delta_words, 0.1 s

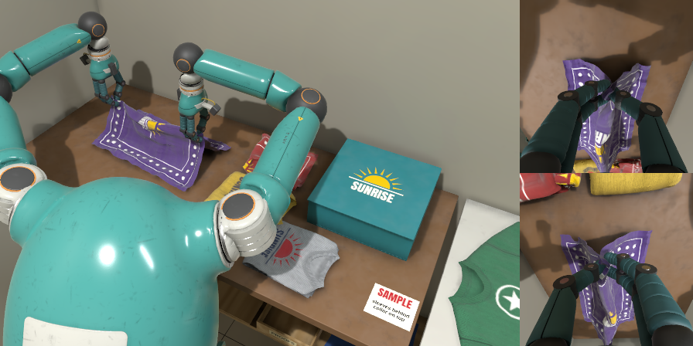R -167 780 998, -1 100 4, -53 3 -85, 0, tips 0 -8 146, 12 5 147, -12 4 147. L -430 782 1167, 2 100 2, 54 -3 84, 0, tips 0 10 146, 12 -2 146, -12 -2 147. Base. Camera 897, 0 68 74, 100 0 0

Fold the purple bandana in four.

R right 2 up 16 away 1 ccw 1t500515493i500489495m500488494 L right 1 up 16 tipaway 0t500486493i500511495m500511494
